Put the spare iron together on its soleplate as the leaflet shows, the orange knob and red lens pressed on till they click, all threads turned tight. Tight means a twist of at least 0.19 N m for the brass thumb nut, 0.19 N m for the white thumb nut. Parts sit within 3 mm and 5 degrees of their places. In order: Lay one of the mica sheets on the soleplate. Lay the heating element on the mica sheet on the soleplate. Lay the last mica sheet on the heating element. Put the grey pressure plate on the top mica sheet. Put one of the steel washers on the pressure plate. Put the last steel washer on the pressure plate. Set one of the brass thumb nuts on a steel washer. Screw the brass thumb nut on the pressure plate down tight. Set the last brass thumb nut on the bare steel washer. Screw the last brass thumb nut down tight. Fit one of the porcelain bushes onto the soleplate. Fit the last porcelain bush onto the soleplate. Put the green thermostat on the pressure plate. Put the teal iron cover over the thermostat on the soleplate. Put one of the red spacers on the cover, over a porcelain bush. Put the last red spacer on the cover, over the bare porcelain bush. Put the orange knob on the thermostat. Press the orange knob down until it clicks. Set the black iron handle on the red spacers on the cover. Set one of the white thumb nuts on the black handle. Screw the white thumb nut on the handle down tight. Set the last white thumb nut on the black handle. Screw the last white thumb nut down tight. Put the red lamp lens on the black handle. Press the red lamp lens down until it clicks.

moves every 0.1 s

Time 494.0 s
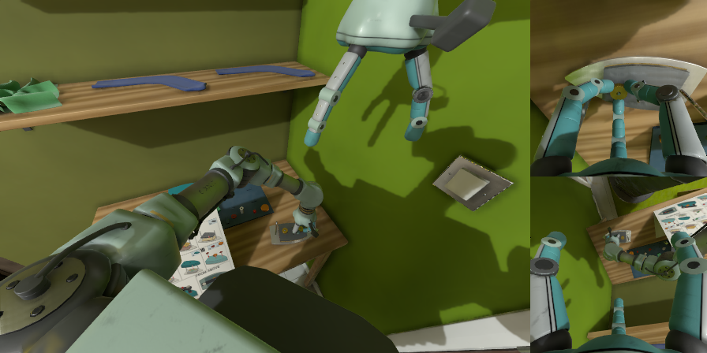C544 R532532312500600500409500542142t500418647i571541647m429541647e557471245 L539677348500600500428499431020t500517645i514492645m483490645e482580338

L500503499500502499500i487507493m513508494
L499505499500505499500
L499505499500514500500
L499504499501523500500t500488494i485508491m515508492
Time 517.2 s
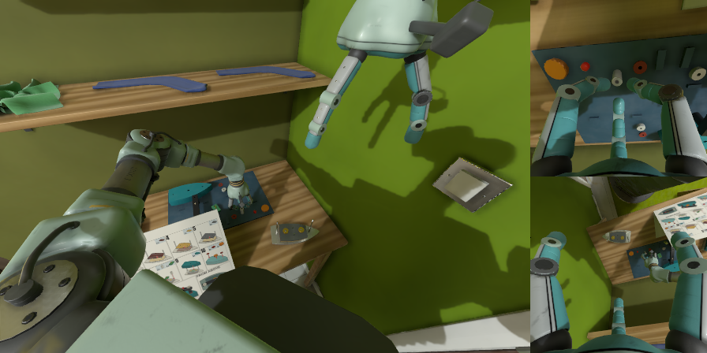C544 R533532312500600500409500542142t500418647i571541647m429541647e558471245 L471668374500600500431500427028t500522647i519489646m481489647e424569340

hold
hold
hold
hold
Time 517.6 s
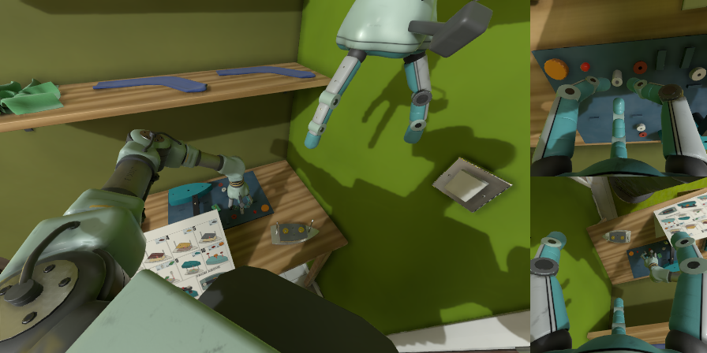C544 R532532312500600500409500542142t500418647i571541647m429541647e558471245 L471668374500600500431500427028t500522647i519489646m481489647e424569340

L502500499
hold
hold
hold
hold
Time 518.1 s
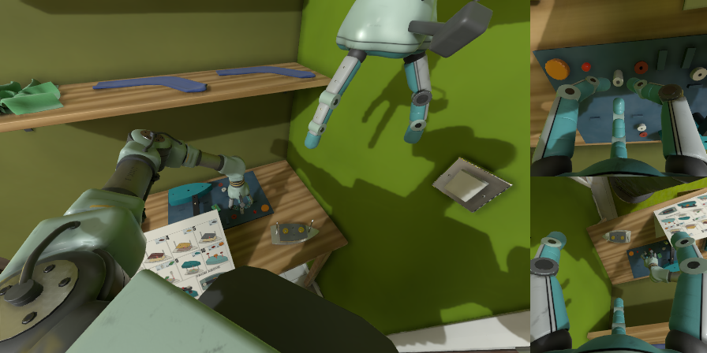C544 R533532312500600500409500542142t500418647i571541647m429541647e558471245 L471668374500600500431500427028t500522647i519489646m481489647e425569340

L501507499
L501514499
L501520499499501501500
L500521500
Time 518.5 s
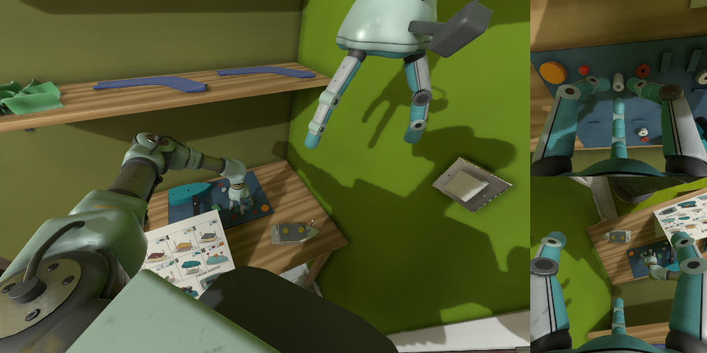C544 R533532312500600500409500542142t500418647i571541647m429541647e558471245 L472673374500600500431500428028t500522647i519489646m481489647e426571341

L500518499
L501514499
hold
hold
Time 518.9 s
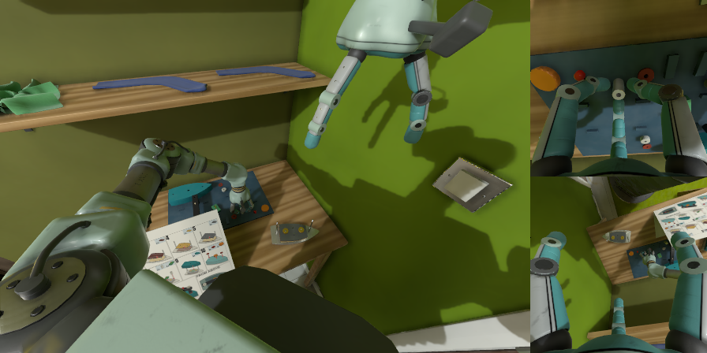C544 R532532312500600500409500542142t500418647i571541647m429541647e558471245 L472677374499600499431499428028t500522647i519489646m481489647e428575340

hold
Lt500496500i497502500m504502500
Lt500495500i496502500
Lt500495500i496502500m505503500
Lt500495500i496502500m505503500
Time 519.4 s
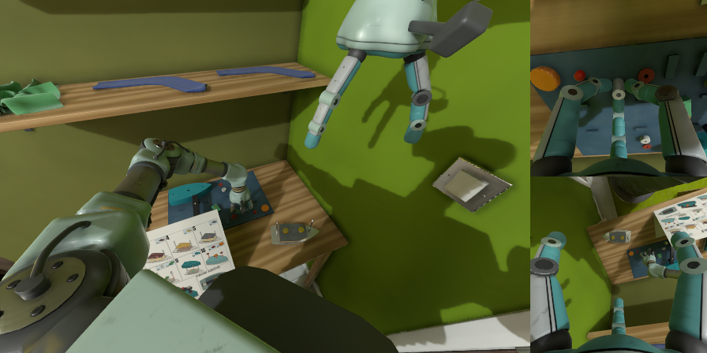C544 R533532312500600500409500542142t500418647i571541647m429541647e558471245 L472677374499600499431499428020t500517647i516491646m485491647e428575340

Lt500495500i496502500m505503500
Lt500495500i496503500m505503500
Lt500499499i499501499m502501498
Lt500496498i495503497m507504496
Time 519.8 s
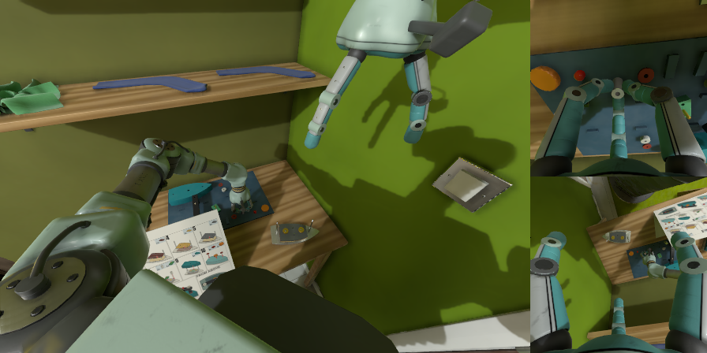C544 R533532312500600500409500542142t500418647i571541647m429541647e558471245 L472677374499600499431499428014t500514647i514492647m487493648e428575340

Lt500493496i492505495m510506494
L500499499
L500497499m508505496
L500492499t500494497
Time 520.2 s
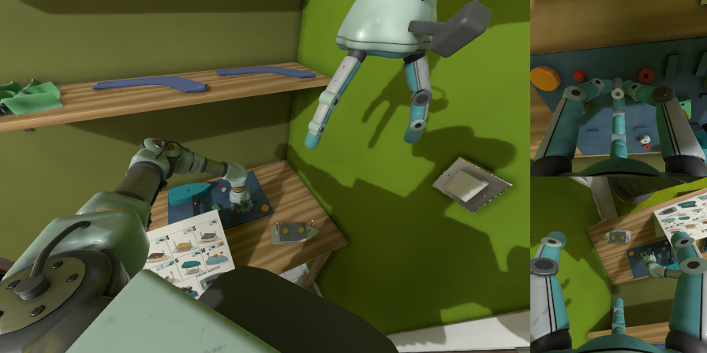C544 R533532312500600500409500542142t500418647i571541647m429541647e558471245 L472677374499600499431499428013t500514646i513492646m488493647e428575340

L500488498
L501483498
L501480498
L501478499
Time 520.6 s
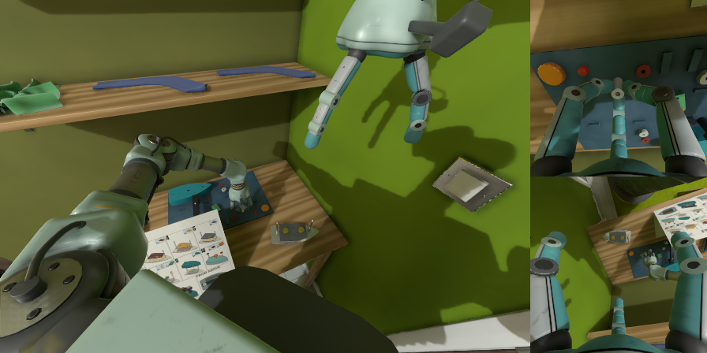C544 R532532312500600500409500542142t500418647i571541647m429541647e558471245 L472672374499600499431499428013t500514646i513492646m488493647e426572341

L500480499
L500486499
hold
hold
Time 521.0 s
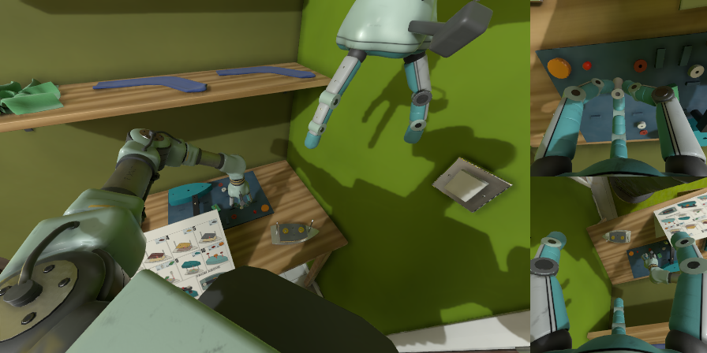C544 R533532312500600500409500542142t500418647i571541647m429541647e558471245 L472666374500600499431499428013t500514646i513492646m488493647e425568341

hold
L509495493500503500500
L518489486501507500500e507490504
L533480477501513500500m509504495e513484506
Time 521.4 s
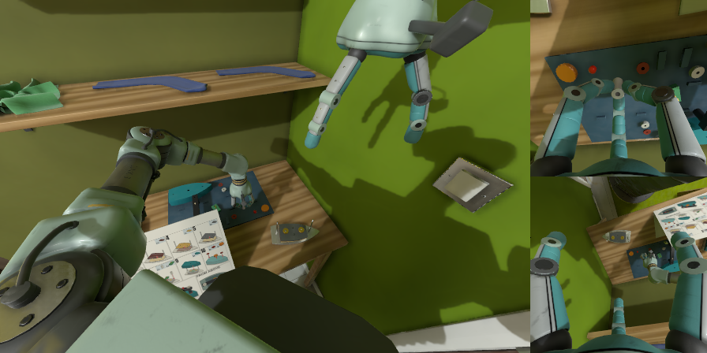C544 R533532312500600500409500542142t500418647i571541647m429541647e558471245 L475664372500600500427500431013t500514646i513492646m488493647e425567341

L542474470500517500500e520481508
L551468464500520500500
L555466461500522500500
L557466460500523500500
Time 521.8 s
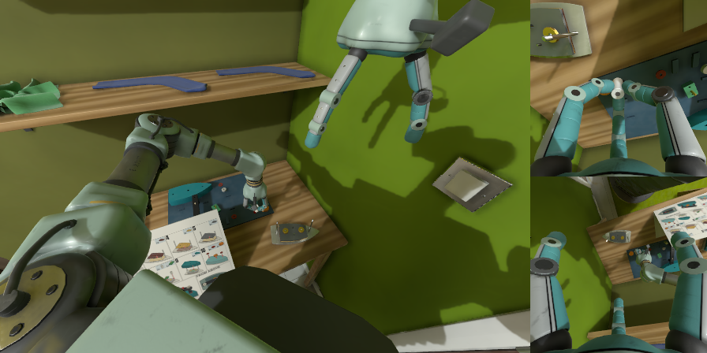C544 R533532312500600500409500542142t500418647i571541647m429541647e558471245 L492653360500600500413500451013t500514646i513492646m488493646e433560344

L556467461500523500500
L553472463500521500500
L546481467500518500500i492504496m508504496
L531499477499512500500
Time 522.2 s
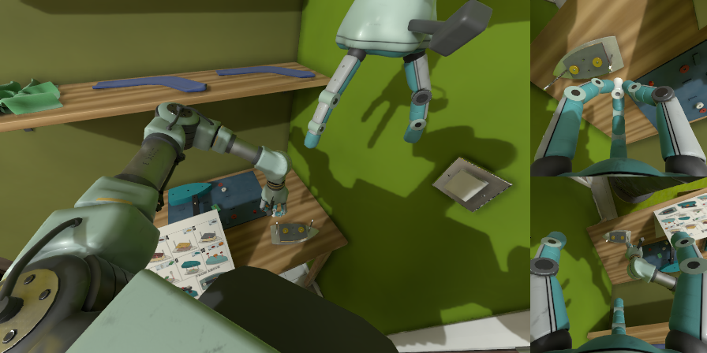C544 R532532312500600500409500542142t500418647i571541647m429541647e558471246 L510644348500600501404500473013t500514646i513492646m488493646e446554346

L516513488
L504516496
L500510498
hold
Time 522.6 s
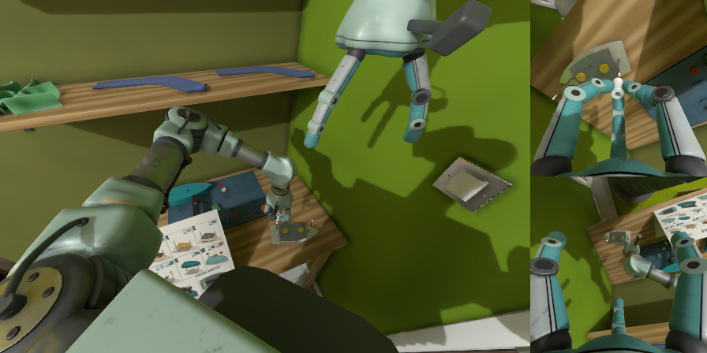C544 R532532312500600500409500542142t500418647i571541647m429541647e558471245 L512648346500600500403500476013t500514646i513492646m488493646e450557346

hold
hold
L500505498501501500500
L500509498
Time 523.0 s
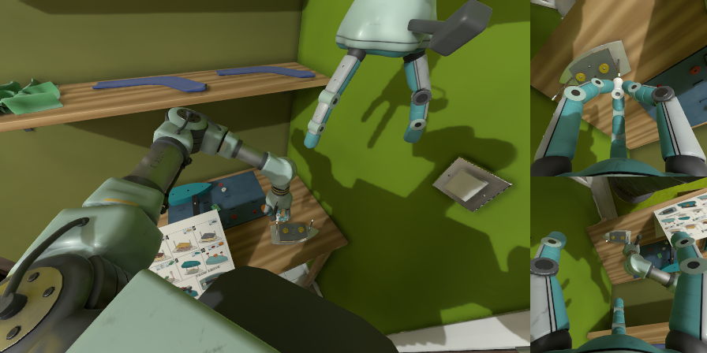C544 R532532312500600500409500542142t500418647i571541647m429541647e558471246 L512649346500600500403500477013t500514646i513492646m488493646e450557346

L499511498
L500510498
L500508498
L500506498
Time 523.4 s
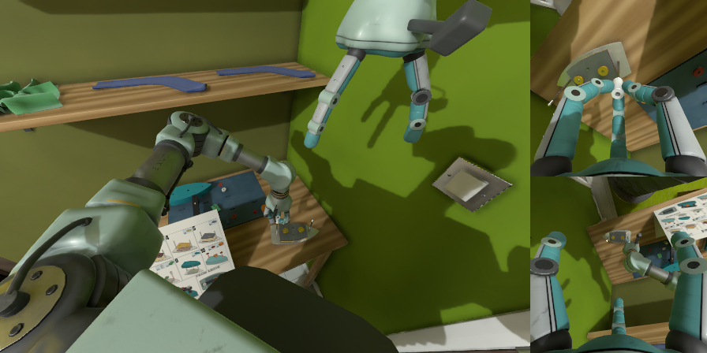C544 R532532312500600500409500542142t500418647i571541647m429541647e558471245 L512652346500600500403500477013t500514646i513492646m488493646e450560346

L500504498
hold
hold
hold
L500507499
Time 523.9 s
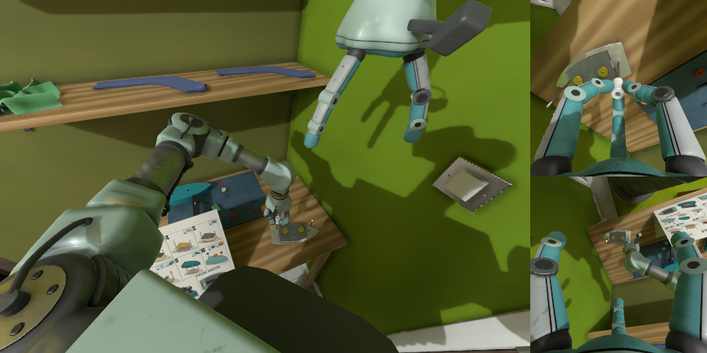C544 R532532312500600500409500542142t500418647i571541647m429541647e558471246 L512653346500600500403500477013t500514646i513492646m488493646e450561346

L500514499
L501523499
L501528499
L501532499
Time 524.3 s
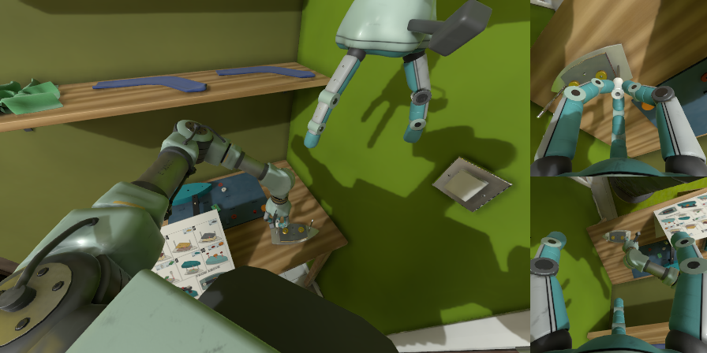C544 R532532312500600500409500542142t500418647i571541647m429541647e558471246 L512660346500600500403500477013t500514646i513492646m488493646e452565346

L500534499
L500536498
L500536498
L500530498
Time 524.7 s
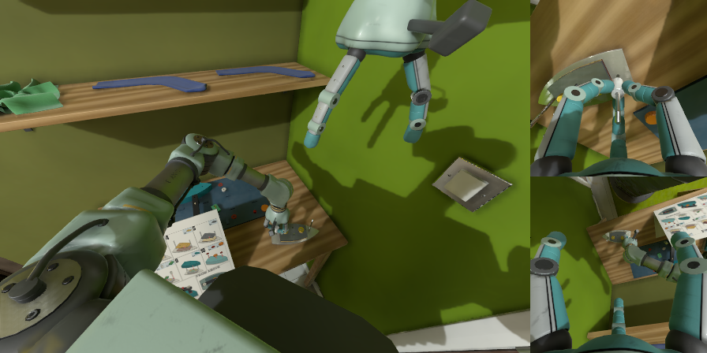C544 R532532312500600500409500542142t500418647i571541647m429541647e558471246 L512673346500600500403500477013t500514646i513492646m488493646e454574344

L501523499
L501513499
hold
hold
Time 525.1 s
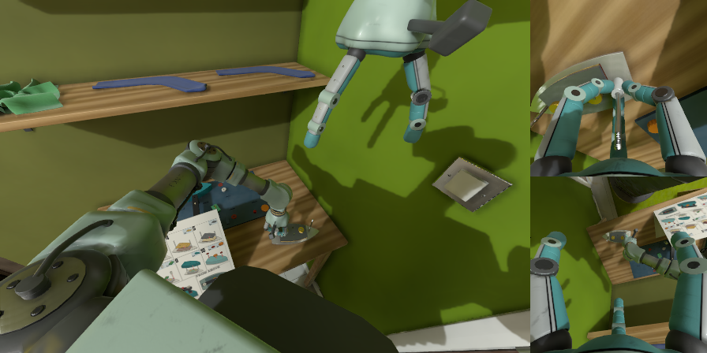C544 R532532312500600500409500542142t500418647i571541647m429541647e558471246 L512677346500600500403500477013t500514646i513492646m488493646e455579343

hold
Lt500497499i496502498m504502498
Lt500499500i499500500m501500500
Lt500502500i501499500m499499500
Lt500503500i502499500m498499500
Lt500504500i503498500m497498500
Lt500503500i503498500
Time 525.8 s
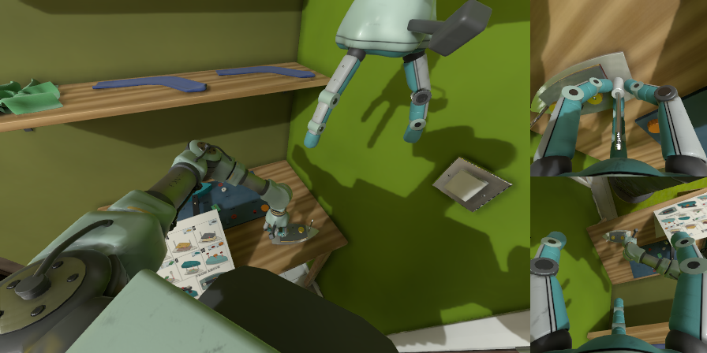C544 R532532312500600500409500542142t500418647i571541647m429541647e558471246 L512677346500600500403500477020t500518647i516490646m485491647e455579343

Lt500503500i502499500m497498500
hold
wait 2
L500497498e502494502
L500491498e500489503
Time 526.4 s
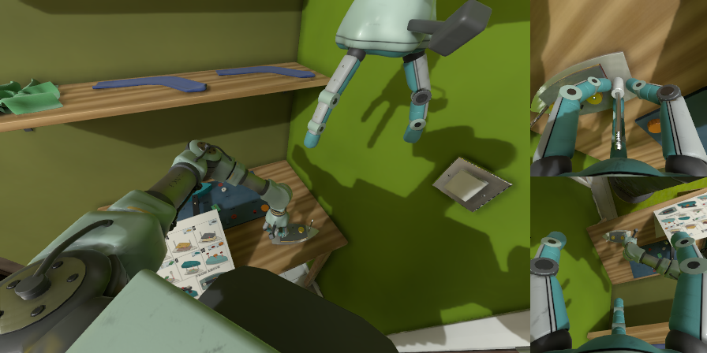C544 R532532312500600500409500542142t500418647i571541647m429541647e558471246 L512677346500600500403500477024t500520647i517490646m483490647e455578343

L500480499e499480505
L500467499e496473506
L500459499e494468506
L500455498e492467505
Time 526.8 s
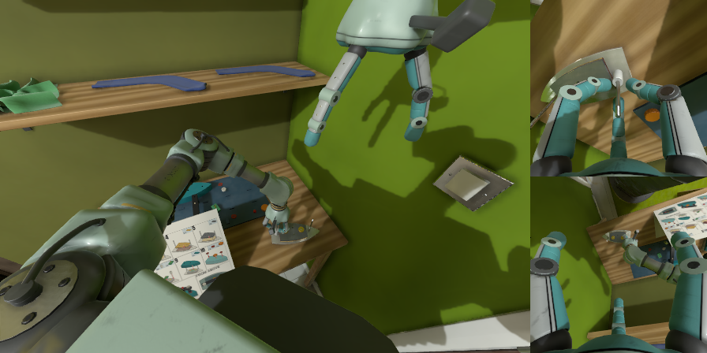C544 R532532312500600500409500542142t500418647i571541647m429541647e557471245 L512667346500600500403500477024t500520647i517490646m483490647e453570345

L500459499
L501467499
L501480499
L500490499
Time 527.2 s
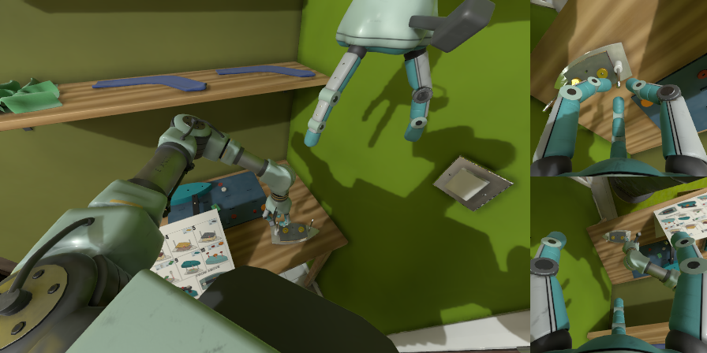C544 R532532312500600500409500542142t500418647i571541647m429541647e558471246 L512654346500600500403500477024t500520647i517490646m483490647e451561346

hold
L500500498
hold
hold
L500490499t500502500i502499500m498499500
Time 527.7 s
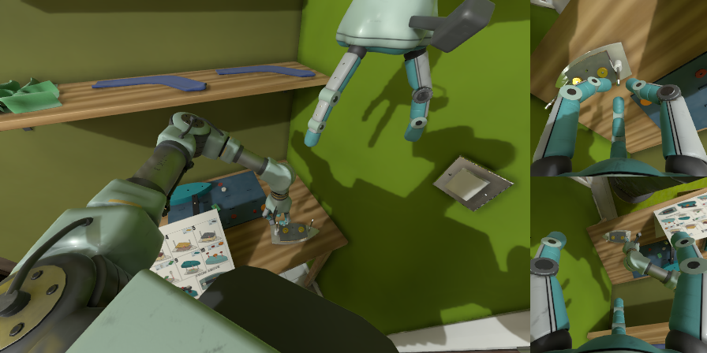C544 R532532312500600500409500542142t500418647i571541647m429541647e558471245 L512653346500600500403500477024t500520647i517490646m483490647e451560346

L498481500500503500500
L488484506500515500500
L476496512500529500500
L466511517500541500500
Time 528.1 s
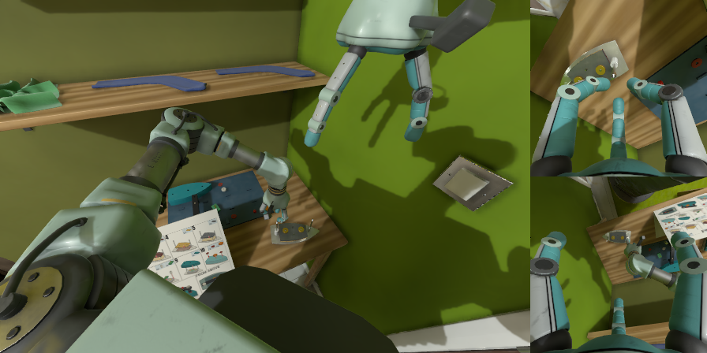C544 R532532312500600500409500542142t500418647i571541647m429541647e557471246 L508649348500600500400500492028t500522647i519489646m481489647e446558346

L462517520500545500500
L461521520500547500500
L461521520500547500500
L462521519501547500500
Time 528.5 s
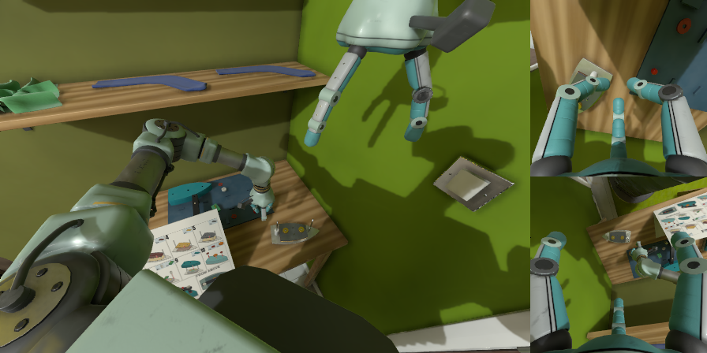C544 R532532312500600500409500542142t500418647i571541647m429541647e558471245 L495655355500600499411501545028t500522647i519489646m481489647e434564344

L461521519501547500500
L455521516501546500500
L448520512500545500500
L439517502500537500500e455503482
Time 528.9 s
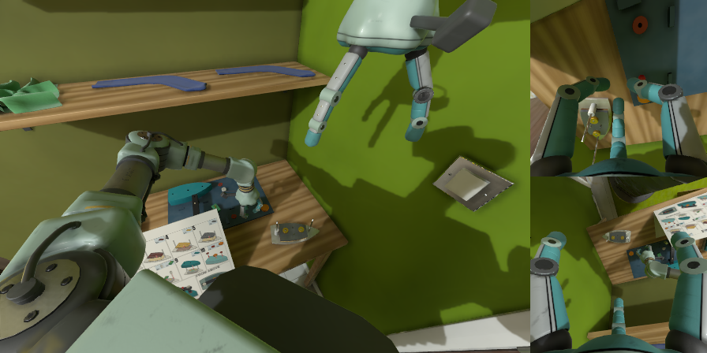C544 R532532312500600500409500542142t500418647i571541647m429541647e558471245 L480662362500600500447500585028t500522647i519489646m481489647e422570340

L434513492500528500500
L431507482501517500500
L432503475
L436501472
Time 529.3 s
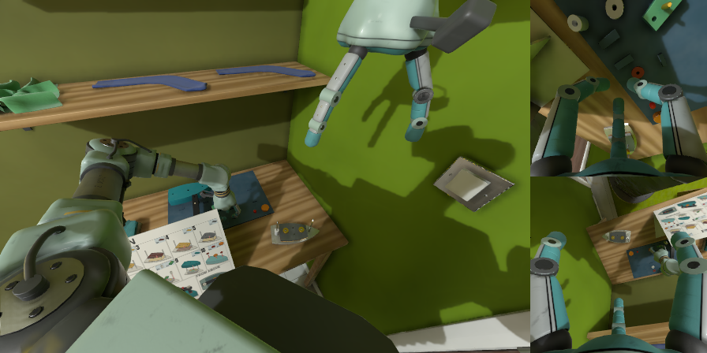C544 R533532312500600500409500542142t500418647i571541647m429541647e558471245 L457666357500600500471500596028t500522647i519489646m481489647e404569330

L443500474
L455501479
L468501485
L483501491
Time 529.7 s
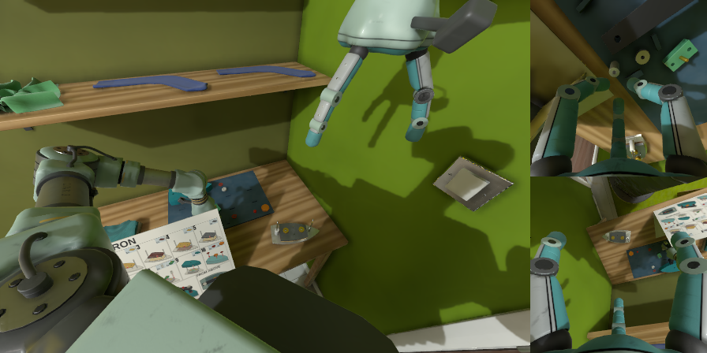C544 R533532312500600500409500542142t500418647i571541647m429541647e559471246 L440666350501600500471500596028t500522647i519489646m481489647e390567320

hold
L499500498
hold
hold
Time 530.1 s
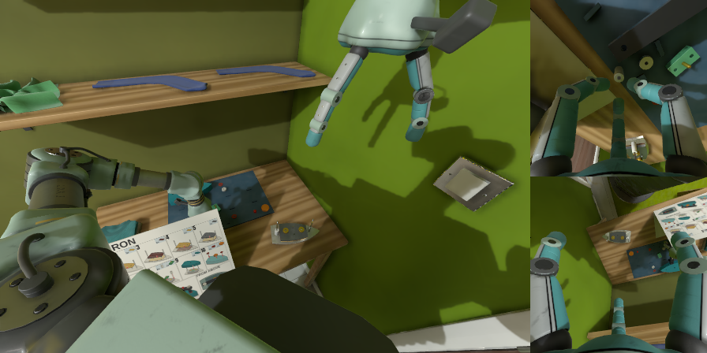C544 R533532312500600500409500542142t500418647i571541647m429541647e559471246 L437666349500600500471500596028t500522647i519489646m481489647e389567319

L499508499
L498517500
L498524500
L499526500
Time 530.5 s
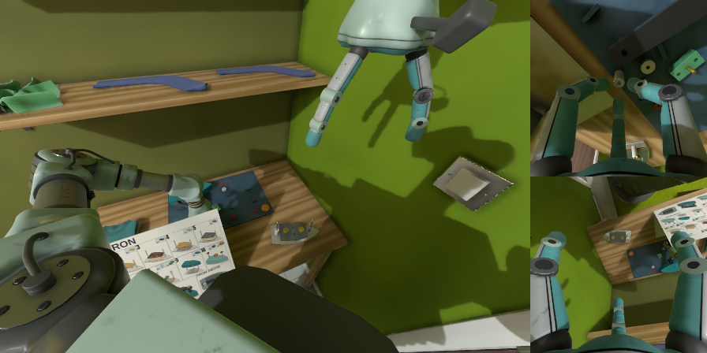C544 R533532312500600500409500542142t500418647i571541647m429541647e559471246 L437670350500600500471500596028t500522647i519489646m481489647e390568320

L500522499
L501517499
L501509498
hold
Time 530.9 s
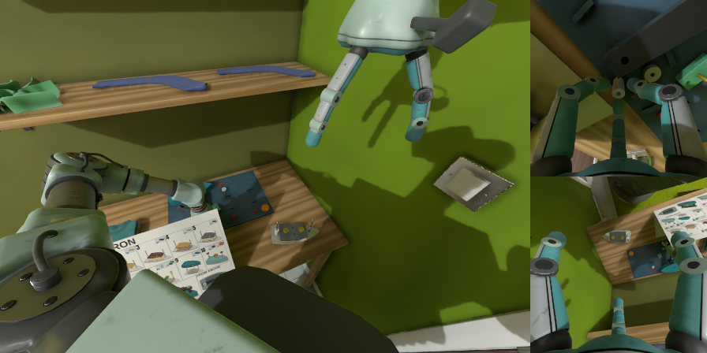C544 R533532312500600500409500542142t500418647i571541647m429541647e558471246 L437676349500600500471500596028t500522647i519489646m481489647e392572321

hold
hold
Lt500495500i496502500m505503500
hold
Lt500495500i496503500m505503500
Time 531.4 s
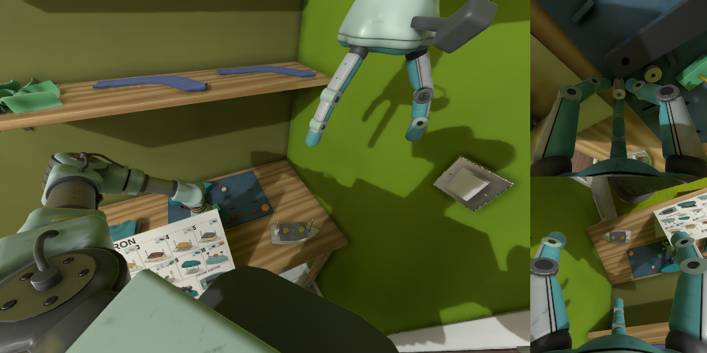C544 R533532312500600500409500542142t500418647i571541647m429541647e559471246 L437677349500600500471500596022t500518647i517490646m484491647e392572321

Lt500495500i496503500m505503500
Lt500495500i496503500m505503500
Lt500495500i496502500m505503499
Lt500498499i498501499m504502498
